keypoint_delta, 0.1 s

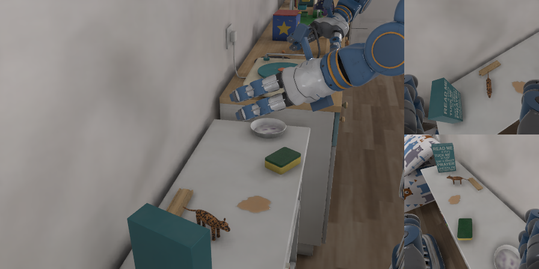R 298 356 1180, -68 46 -57, -63 2 78, 115, tips 0 -72 116, 15 70 117, -15 70 117. L 101 287 663, -69 52 50, 67 21 71, 115, tips 0 72 116, 15 -71 117, -15 -71 117. Camera 681, -2 47 88, 100 5 0

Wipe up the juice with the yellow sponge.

R500520500 L501520500
